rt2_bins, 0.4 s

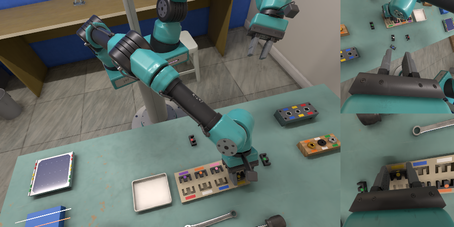R 866 17 45, 50 -12 -86, -22 -97 0, 41. L 623 214 290, 43 -60 -67, -68 -71 19, 28. Camera 953 -221 663, -56 20 -80, 45 89 -9

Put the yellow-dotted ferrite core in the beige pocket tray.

0 128 128 120 128 128 128 170 128 128 128 128 128 128 179
